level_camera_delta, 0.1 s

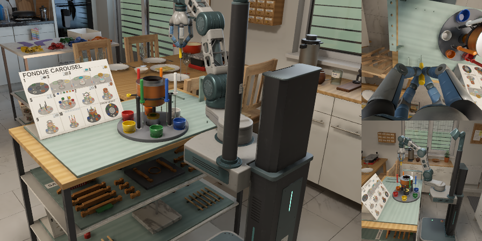R 3 322 1750, 0 100 4, -100 0 -7, 7, tips 0 -14 156, 13 0 157, 0 13 157, -13 0 157. Base. Camera 673, 0 39 92, 100 -1 0

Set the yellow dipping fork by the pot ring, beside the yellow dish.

R442504472498466499493t500517491i473500482m500473482r526500483 B500500500
